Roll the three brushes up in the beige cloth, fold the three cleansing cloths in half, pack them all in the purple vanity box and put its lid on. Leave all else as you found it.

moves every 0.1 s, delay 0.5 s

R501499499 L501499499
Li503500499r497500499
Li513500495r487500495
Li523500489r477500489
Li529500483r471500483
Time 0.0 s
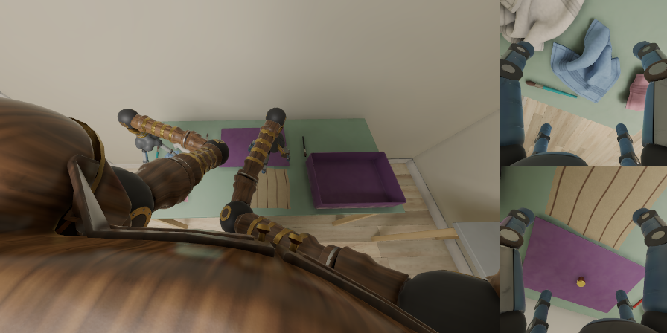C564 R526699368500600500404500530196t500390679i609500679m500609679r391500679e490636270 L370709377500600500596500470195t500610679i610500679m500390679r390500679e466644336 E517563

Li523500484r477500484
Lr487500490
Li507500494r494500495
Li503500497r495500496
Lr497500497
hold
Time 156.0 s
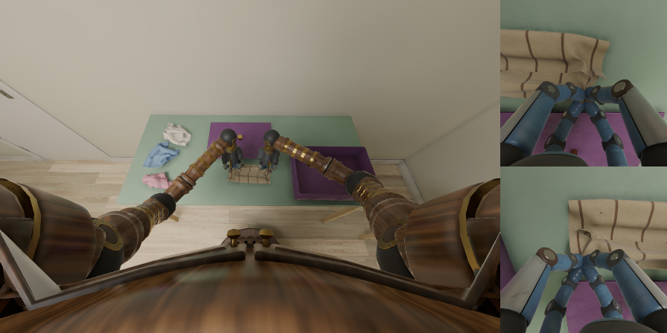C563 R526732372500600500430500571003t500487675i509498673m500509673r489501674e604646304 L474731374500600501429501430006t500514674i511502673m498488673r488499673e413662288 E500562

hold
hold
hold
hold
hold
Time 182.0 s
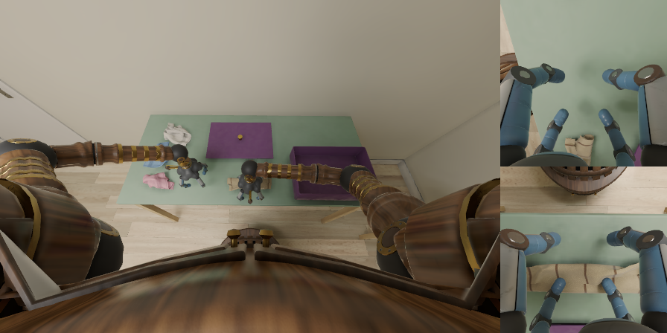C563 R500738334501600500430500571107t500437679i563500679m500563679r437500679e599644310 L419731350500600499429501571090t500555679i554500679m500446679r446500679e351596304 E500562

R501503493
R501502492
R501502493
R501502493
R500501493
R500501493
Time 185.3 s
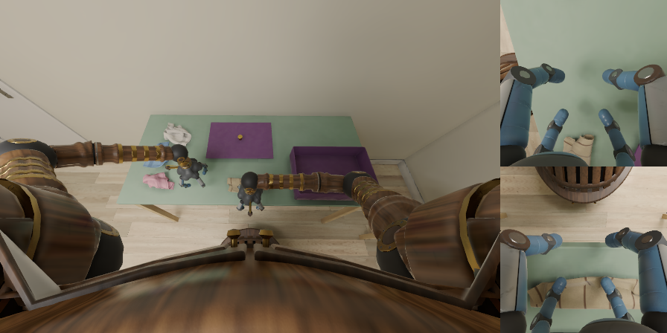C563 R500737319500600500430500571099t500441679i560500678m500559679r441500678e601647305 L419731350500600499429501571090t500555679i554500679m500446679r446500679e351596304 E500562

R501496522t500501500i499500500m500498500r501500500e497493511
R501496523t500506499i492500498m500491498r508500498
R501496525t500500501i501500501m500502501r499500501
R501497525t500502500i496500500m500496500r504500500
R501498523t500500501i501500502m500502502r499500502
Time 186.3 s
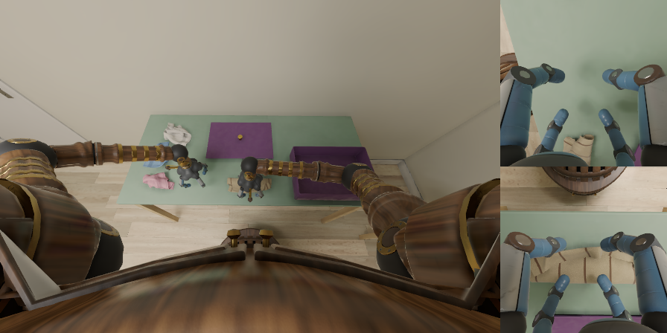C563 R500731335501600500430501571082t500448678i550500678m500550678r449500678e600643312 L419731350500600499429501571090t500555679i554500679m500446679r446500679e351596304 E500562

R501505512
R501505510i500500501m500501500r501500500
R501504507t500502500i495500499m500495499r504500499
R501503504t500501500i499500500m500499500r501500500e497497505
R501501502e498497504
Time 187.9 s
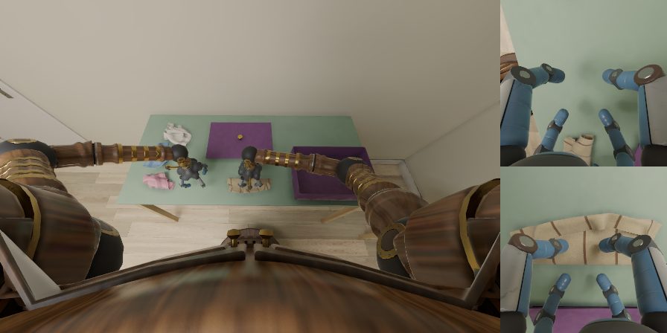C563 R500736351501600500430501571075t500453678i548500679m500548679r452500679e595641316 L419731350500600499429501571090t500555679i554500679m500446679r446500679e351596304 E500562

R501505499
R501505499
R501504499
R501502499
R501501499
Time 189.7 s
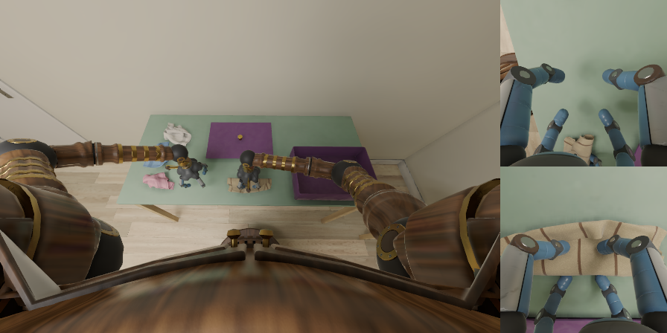C563 R498742350501600500430500571064t500457677i541500677m500541677r459500677e592643315 L419731350500600499429501571090t500555679i554500679m500446679r446500679e351596304 E500562

Rt500505499m503491498r505499499
Rt500504499i493503498m503493498r504499499
Rt500501500i496502499m502496499r502499500
R501503499t500503500i495502499m501496499r503498500
Ri493502498m501495499r505498499
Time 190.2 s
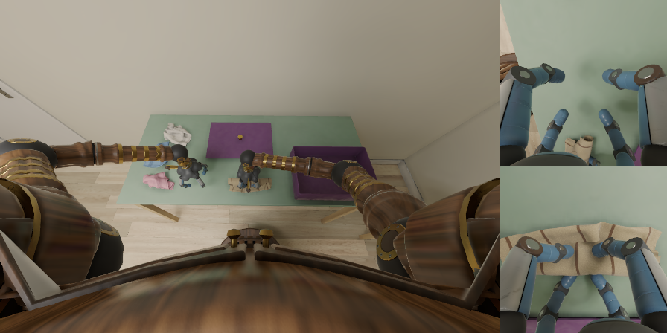C563 R498742350500600500430500571050t500465676i534497676m497534675r468501675e592643315 L419731350500600499429501571090t500555679i554500679m500446679r446500679e351596304 E500562

Rt500504500m501494499
Rt500504499i493501498r506498498
Rt500504499m501496499r504500499
Rt500502500i498501501m501497500r502500501
Rt500503500i497501500m501496499r502500500
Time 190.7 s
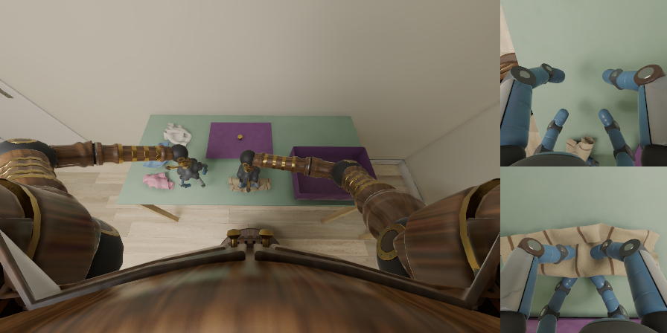C563 R498742350501600500430501571042t500468676i530498675m499529675r471502674e592643315 L419731350500600499429501571090t500555679i554500679m500446679r446500679e351596304 E500562

hold
Rt500501500i498501500m501498499r501500500
Rt500499501i501501502m502500501r498500502
Ri502501502m502501501
Rt500499501m502502501r497499502
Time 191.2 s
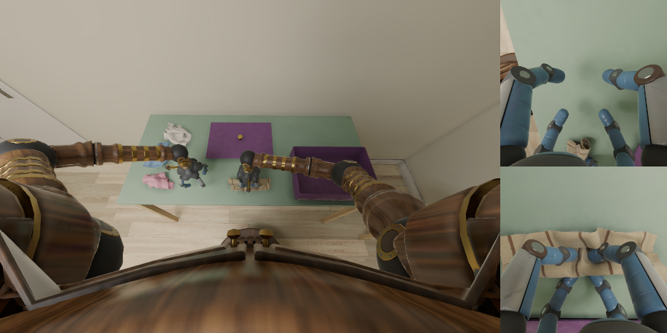C563 R498743350501600500430501571034t500472675i524499674m499525675r476500674e592643315 L419731350500600499429501571090t500555679i554500679m500446679r446500679e351596304 E500562

Rt500499501i502501501m502502501
Rt500498501i502501501m502503501r497499501
Rt500497502i505501502m501505503r495500502
hold
hold
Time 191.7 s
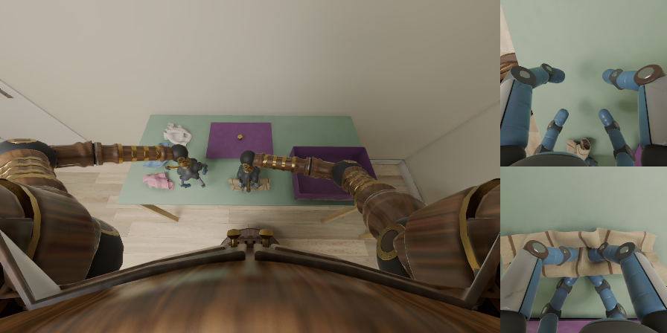C563 R498742350500600500430500571034t500472676i525499676m498525676r475501676e592643315 L419731350500600499429501571090t500555679i554500679m500446679r446500679e351596304 E500562

Ri501500501m500501501
hold
hold
hold
hold
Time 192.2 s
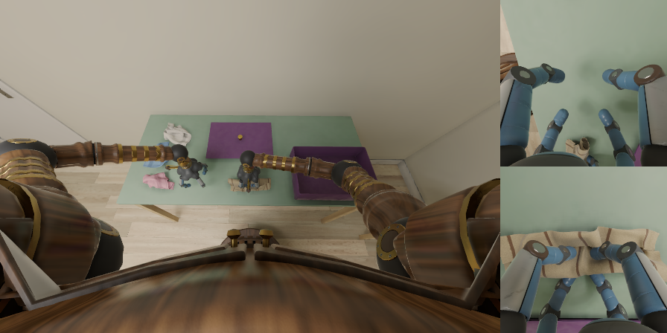C563 R498743350501600500430500571040t500470678i529500678m500530678r470500678e592643315 L419731350500600499429501571090t500555679i554500679m500446679r446500679e351596304 E500562

Rr501500500
Rt500503499i496500499m500497499r505500499
R501501499t500506497i491500496m500492496r510500496
Rt500510496i486500494m500487494r514500494
Rm501488494
Rt500503499i496501498m501496499r503499499
Rt500501500i498502500m502498500r501498500
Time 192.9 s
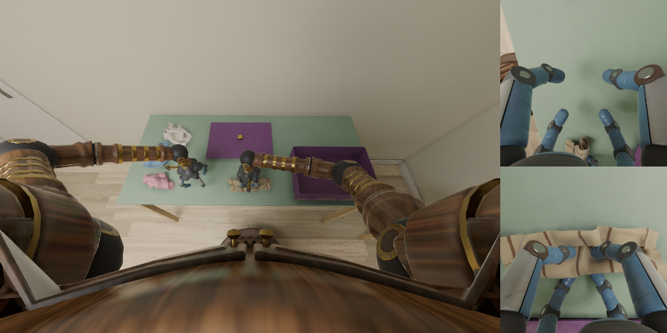C563 R498742350500600500430500571041t500469679i530500679m500530678r469500678e592643315 L419731350500600499429501571090t500555679i554500679m500446679r446500679e351596304 E500562

hold
hold
R501498500t500503499r502498500
R501496500m502497499
R501494499
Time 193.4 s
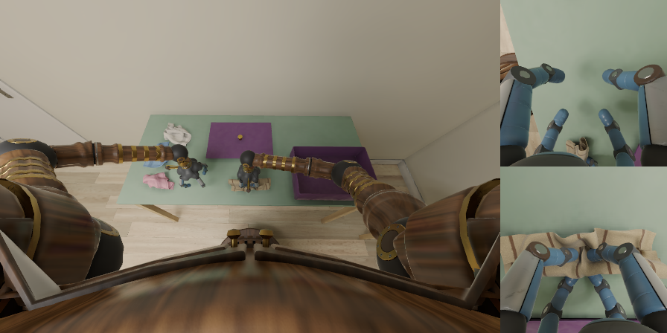C563 R498743350501600500430500571031t500474677i523498676m498524676r476502676e592643315 L419731350500600499429501571090t500555679i554500679m500446679r446500679e351596304 E500562

R501492499t500503499i496502498m502496499r503499499
R501490499t500501500i498501499m501498500r501499500
R501490499
R501491499i499500500m500499500r501499500
R501491499t500501500
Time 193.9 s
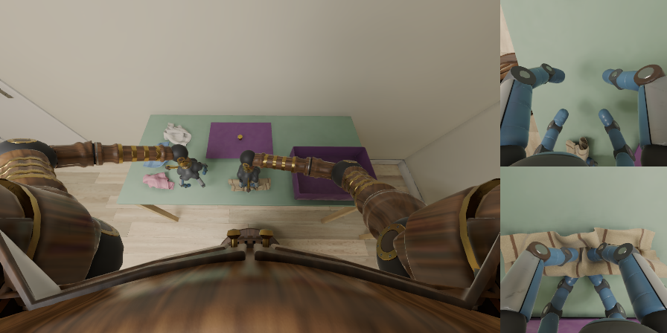C563 R498742350501600500430500571031t500474677i524498677m498524677r476501676e592643315 L419731350500600499429501571090t500555679i554500679m500446679r446500679e351596304 E500562

R501492499i499500500e500495505
R501494499m500499500r501500500
Ri499500500
Rt500502499i497500499m500497499r503500499
R501499500t500498502i504500503m500503503r497500503
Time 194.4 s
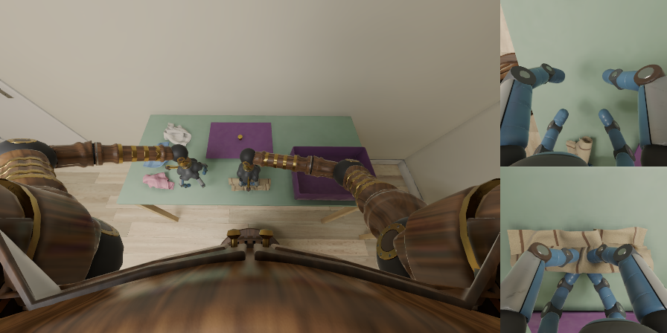C563 R498737349500600500430500571026t500476677i521500676m500522676r478500676e594642315 L419731350500600499429501571090t500555679i554500679m500446679r446500679e351596304 E500562

Rt500501502i501500503m500501503r499500503
Rm500500503r500500503
Rt500504501i497500501m500496501r504500501
Rt500505500i495500500m500494500r505500500
Rt500505500i495500500m500494499r506500499
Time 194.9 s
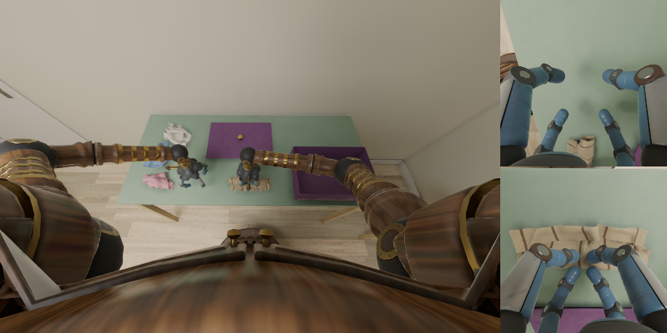C563 R498735349501600500430500571024t500477677i520500676m500520676r480500676e594641316 L419731350500600499429501571090t500555679i554500679m500446679r446500679e351596304 E500562

Rt500494500i506500500m500507500r493500500 L502499499500498500500
R502498499t500491500i509500500m500510500r491500500 L503498499500495500500
R503496499t500496500i505500500m500506500r495500500 L506497498500491501500t500499500
R504495499t500495500i506500500m500506500r494500500 L509497498500488501500
R506494498 L512496499501487500500
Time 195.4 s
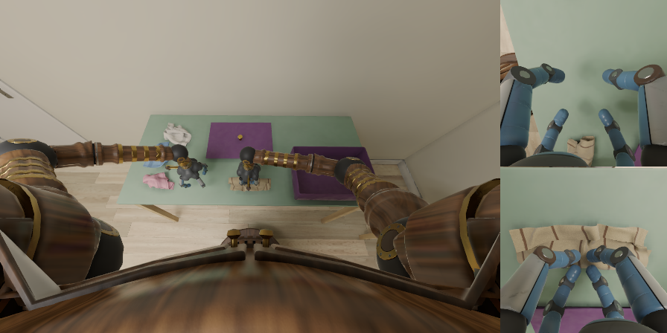C563 R498735350501600500430500571020t500480679i520500679m500519680r481500679e594641316 L419731350500600499429501571090t500555679i554500679m500446679r446500679e351596304 E500562

R507493498t500494500i506500500m500506500r493500500 L513495500501486500500
R508493499t500497500i504500500m500504500r496500500 L516495499500485500500i499500500m500501500r501500500
R509493500t500496500i505500500m500505500r495500500 L518495499500484500500
R509493500t500496500i504500500m500504500r496500500 L519494499500484500500
R509493499t500495500i505500500m500505500r496500500 L520495499500484500500
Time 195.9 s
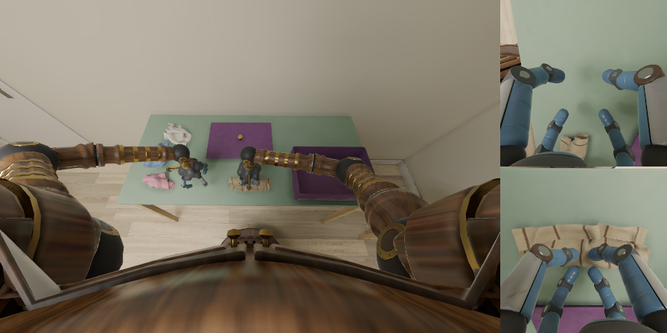C563 R499734350500600500430500571030t500475679i525500679m500525679r475500679e595641316 L422730349500600499421500561089t500554679i554500679m500446679r446500679e352599303 E500562

R509495499t500496500i504500500m500504500r496500500 L520495500500483501500t500499500i499500500
R509496499t500496500i504500500m500504500r496500500 L520496499500483501500
R510498498t500496500i504500500m500504500r495500500 L520496499500484500500
R512499498 L519498499500485500500
R514499499t500497500i504500500m500504500r496500500 L519499499501485500500t500499500m500501500r501500500
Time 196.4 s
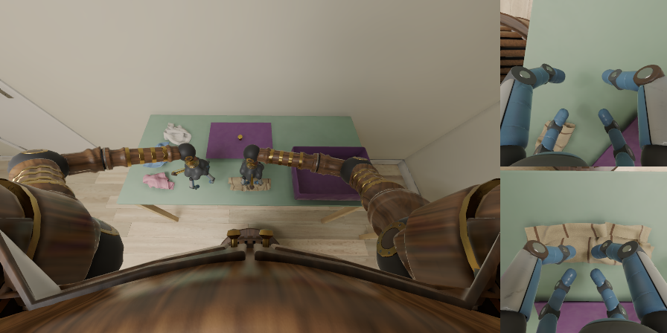C563 R503730350500600500430500571045t500468679i532500679m500532679r468500679e599639315 L430728350500600499407500536088t500554679i554500679m500446679r446500679e353605301 E500562

R515500499 L519499499501485500500
R517500499t500497500i504500500m500504500r497500500e512495498 L520500499500484500500
R519500499 L521501500500484500500
R521500499t500496500i503500500m500503500r497500500 L522502500500484500500i499500500m500501500r501500500
R520501499 L523502500500483501500
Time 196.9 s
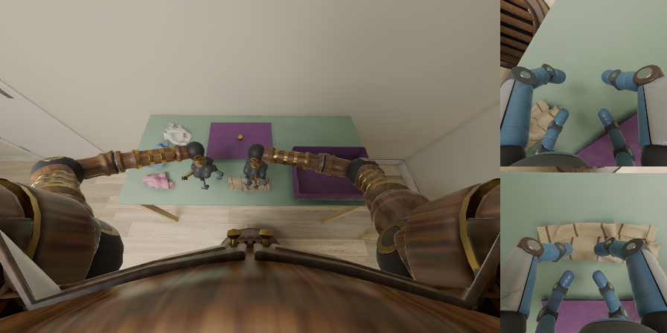C563 R508729349500600500430500571057t500462679i538500679m500538679r462500679e604638314 L440726350500600499400500505087t500553679i553500679m500446679r446500679e358614301 E500562

R520501499t500497500i503500500m500503500r496500500 L523503500500483501500
R520500499t500498500 L523503500501484500500
R519500499t500497500i504500500m500504500r496500500 L521503499501484500500t500499500i499500500m500501500
R517500498 L520503500501484500500e517515502
R515500498t500497500i504500500m500504500r497500500 L517503500500486500500e516513502
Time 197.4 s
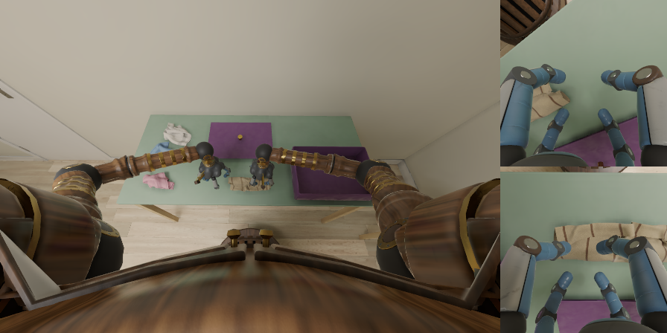C563 R517729349500600500430500571065t500458679i542500679m500542679r458500679e612636311 L451727350500600499403500475085t500552679i553500679m500447679r447500679e365624300 E500562

R512500499 L515502500500487500500
R510500499t500497500i503500500m500503500r497500500 L511501499501488500500i499500500r501500500
R507500499 L508501499501490500500
L504500500500493500500
R501500499 L502500499500497500500
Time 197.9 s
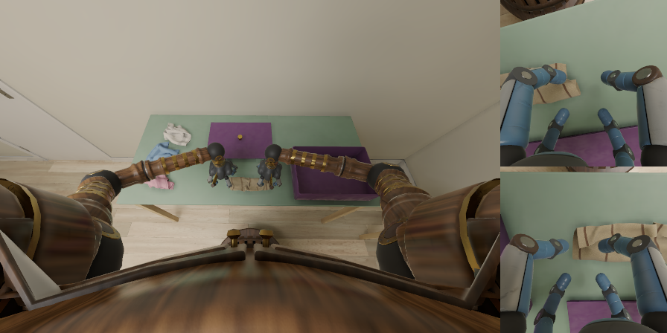C563 R527729349500600500430500571074t500453679i547500679m500547679r453500679e619634307 L462728351500600499416499446083t500551679i552500679m500448679r448500679e374634300 E500562

hold
R500499499
hold
hold
hold
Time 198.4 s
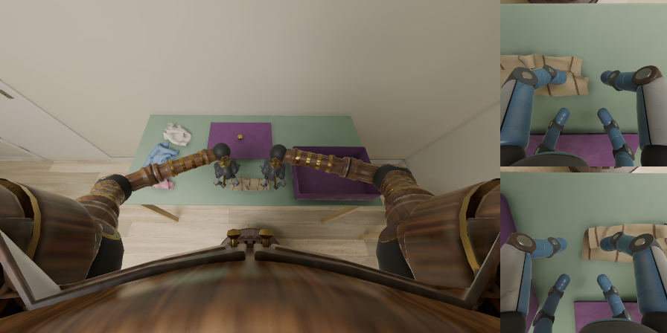C563 R532730349500600500430500571081t500450679i550500679m500550679r450500679e622633305 L468729351500600499429499430083t500551679i551500679m500449679r449500679e379640299 E500562

R499499499 L498499499
hold
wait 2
R498500497t500501500i499500500m500499500r501500500 L503500496t500498499i497500499m500503499r503500499
R495501495 L505500493t500495499i492500498m500508498r508500498
R492501492t500504499i495500499m500494499r505500499 L509501489t500499500i498500500m500502500r502500500
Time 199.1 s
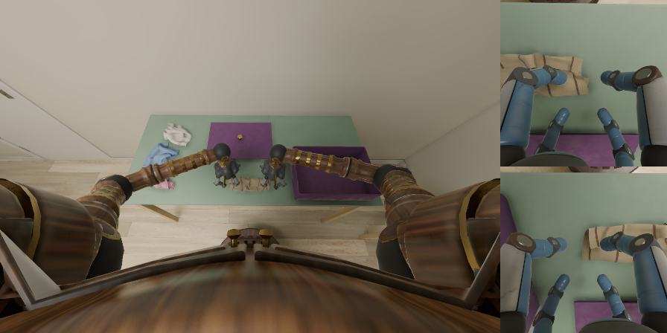C563 R532730349500600500430500571081t500450679i550500679m500550679r450500679e622633305 L467730351500600499429499429083t500551679i551500679m500449679r449500679e379640299 E500562

R489501490t500502500i498500500m500498500r502500500 L512501486t500495499i493500498m500507498r507500498
R487502489t500502499i497500499m500496499r503500499e492504504 L515502483t500500501i502500501m500499501r499500501
R486503488t500505499i493500498m500493498r507500498 L516503482t500498500i497500500m500503500r503500500
R486503488t500501500i499500500m500498500r502500500 L515504482t500500501i503500502m500498502r498500502
R487503488t500503499i495500499m500495499r505500499 L513503484t500498500i497500500m500503500r503500500
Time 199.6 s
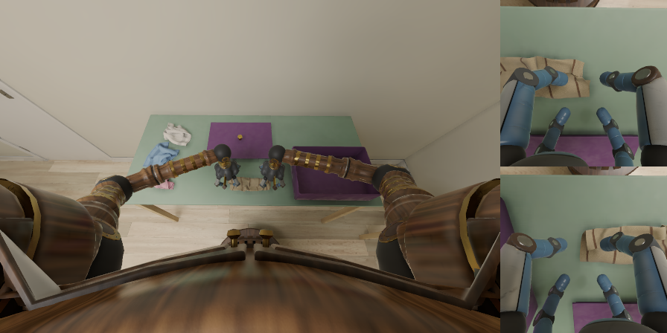C563 R530730348500600500430500571080t500450679i550500679m500550679r450500679e621634305 L469730349500600499429499429076t500548678i546500678m500453678r453500678e380641298 E500562

R490504490t500499501i502500501m500501501r498500501 L510504487t500499501i501500501m500499501r499500501
R493505491t500503499i496500499m500496499r504500499 L506505490
R496506494t500499501i502500501m500504501r497500501 L502506494i501500500m500499500
R499507496 L500507497
R500508496 L500508498
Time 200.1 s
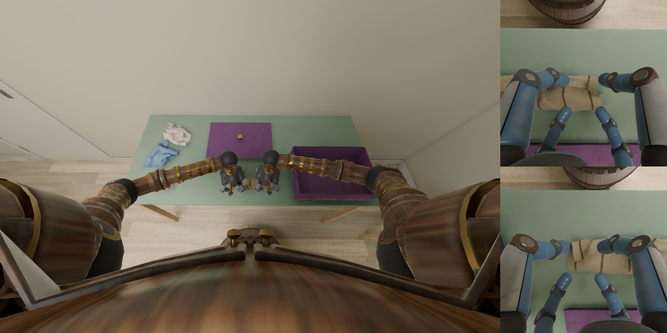C563 R523731342501600500430500571069t500455678i544500678m500543678r456500678e617636306 L477731340500600500429500429072t500546679i545500679m500454679r454500679e383644297 E500562

R501509496 L500509498
R501508494 L500508497
R500507492 L500507495
R500505491 L500505494
R500504490 L500504493
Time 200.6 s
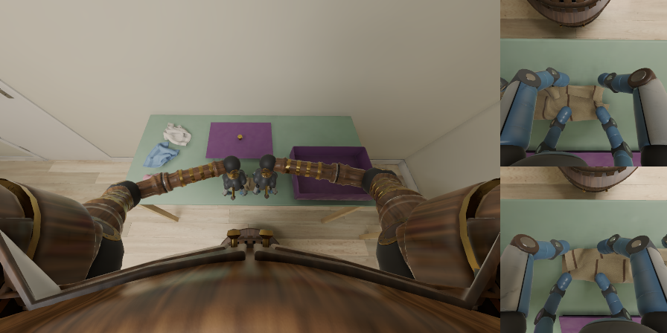C563 R520735339500600500430500571070t500455678i544500678m500545678r455500678e615639305 L479735337500600499429499429071t500546679i545500679m500454679r454500679e385646296 E500562

R500504490 L500504493
R500504491 L501504492
R500503492 L500503492
R500502492 L500502492
R500501491 L500501492
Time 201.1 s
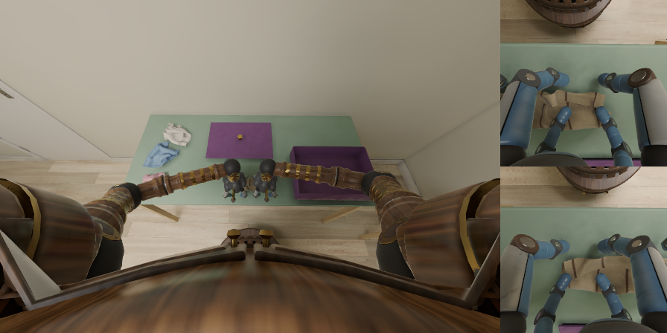C563 R521739336500600500430500571072t500455679i545500678m500546679r454500678e615640303 L479739335500600499429499429071t500546679i545500679m500454679r454500679e386648294 E500562

R500500490 L500500491
R500500489 L499499490
R500500488 L500499489
R500500487 L500500488
R500500487 L500500488
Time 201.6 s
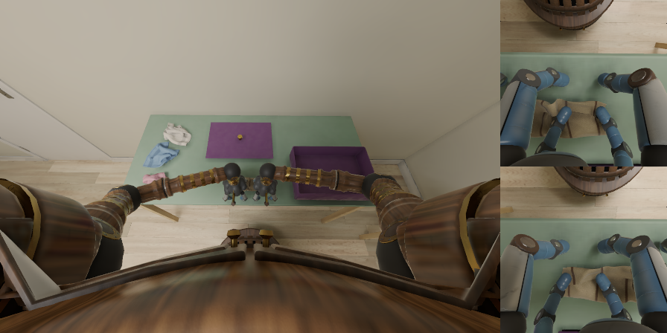C563 R520741331500600500430500571072t500455679i545500678m500546679r454500678e615642301 L479741331500600499429500429071t500546679i545500679m500454679r454500679e385648292 E500562

R500499488 L500500488
R500499488 L500500488
R500500488 L500500489
R500500489 L500500490
R500500491 L500499491
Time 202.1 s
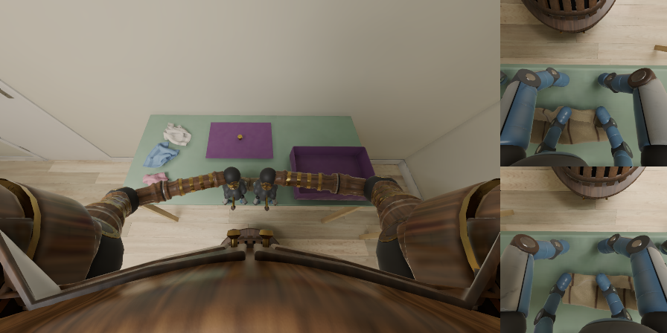C563 R520741325500600500430500571072t500455679i545500678m500546679r454500678e616642299 L479741326500600500429500429072t500546679i545500679m500454679r454500679e384649291 E500562

R500500492 L500499493
R500499494 L500500495
R500499496 L500500496
hold
hold
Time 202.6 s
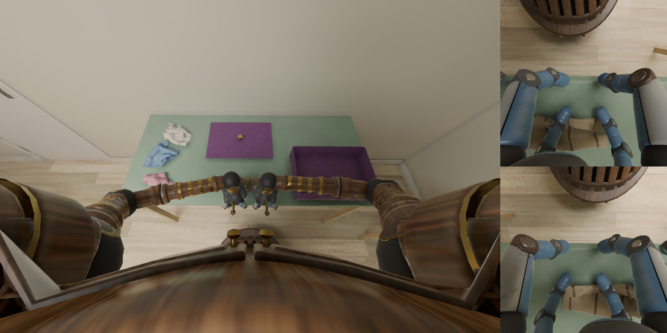C563 R520741320500600500430500571072t500455679i545500678m500546679r454500678e618643297 L479741321500600500429500429072t500546679i545500679m500454679r454500679e383649289 E500562

hold
R500495499 L500495499
R500490498t500499500i502500500 L500490498t500501499i501500500m500499500
R501486497 L499485497
R501483497 L499483497t500501500
R501484498 L499484498
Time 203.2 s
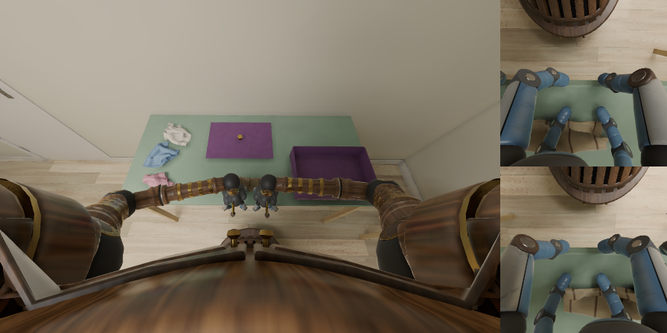C563 R520741318500600500430500571072t500455679i545500678m500546679r454500678e618643296 L479741319500600499429500429072t500546679i545500679m500454679r454500679e382649288 E500562

R501487499t500499500m500501500r499500500 L499487499i501500500r499500500
R501491501 L498492501
R501495505 L498495505
R503497510 L497497511
R505498514t500499500i501500500m500501500r499500500 L495497515t500501500m500499500r499500500
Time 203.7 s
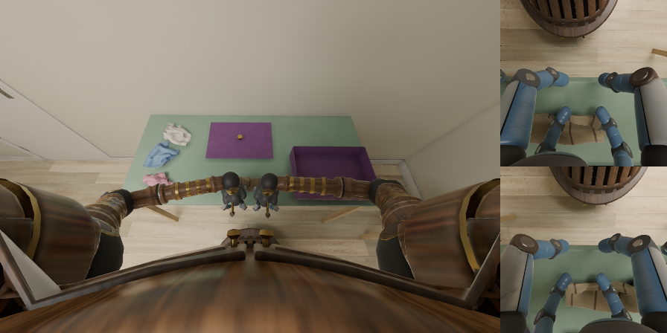C563 R521736317500600500430500571072t500454679i547500678m500546679r454500678e620642296 L479736318500600500429500429073t500546679i546500679m500454679r454500679e381648288 E500562

R506498518 L494498519
R506497521 L493498522
R506497523e501492510 L492498524
R507498524r499500500 L492498526i501500500m500499500r499500500
R508498525 L492498527
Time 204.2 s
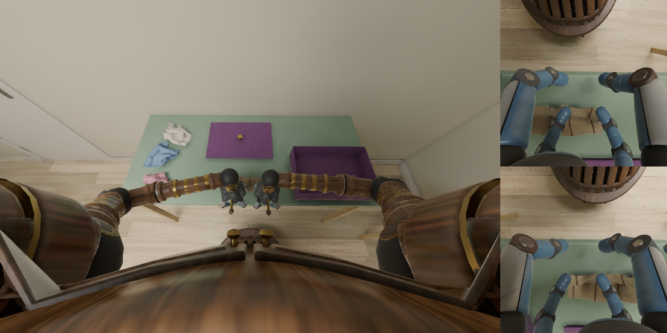C563 R522732319500600500430500571074t500453679i547500678m500547679r454500678e621640298 L478731321500600500429500429074t500547679i547500679m500454679r453500679e380646290 E500562

R508498526 L491498526
R507498524 L492498525
R506498522t500499500i501500500m500501500 L493498523t500501500i501500500
R506499519 L494498520
R506499516 L495499516
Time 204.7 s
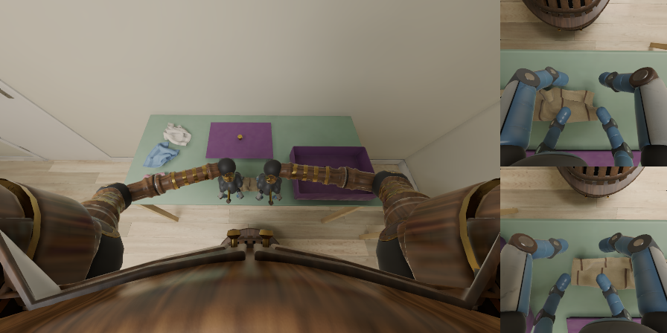C563 R525731331501600500430501571076t500452679i548500678m500547679r453500679e621637301 L474731333500600499429499429075t500548679i547500679m500453679r453500679e379644293 E500562

R504499510 L496499511
R502499506 L497499507
R501499503 L499499503
hold
hold
